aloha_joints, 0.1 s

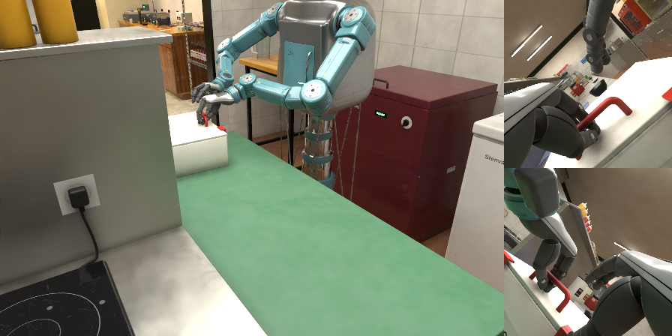R joints 49 49 -82 109 -56 -32 114, 518 -93 161, 64 42 -64, 54 35 76, 83, tips 15 -2 124, 22 96 126, 4 96 126. L joints 48 14 -72 94 -19 -70 75, 559 -1 132, 51 -4 -86, -86 8 -51, 0, tips 15 -50 120, 22 -56 126, 4 -51 123. Torso joints 371. Base. Camera 1095 1280 601, -45 -78 -44, -86 51 -3
[0.839, 0.245, -1.260, 1.648, -0.324, -1.224, 1.305, 0.00, 0.015, -0.050, 0.120, 0.022, -0.056, 0.126, 0.004, -0.051, 0.123, 0.856, 0.853, -1.432, 1.900, -0.986, -0.556, 1.992, 0.87, 0.015, -0.002, 0.124, 0.022, 0.096, 0.126, 0.004, 0.096, 0.126, 0.371, 0.000, 0.000, 0.000]

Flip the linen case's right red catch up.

[0.828, 0.243, -1.270, 1.626, -0.324, -1.207, 1.315, 0.00, 0.017, -0.059, 0.116, 0.020, -0.040, 0.119, 0.004, -0.048, 0.122, 0.852, 0.846, -1.423, 1.886, -1.005, -0.550, 2.007, 0.86, 0.015, -0.002, 0.124, 0.022, 0.096, 0.126, 0.004, 0.096, 0.125, 0.370, 0.000, 0.000, 0.000]
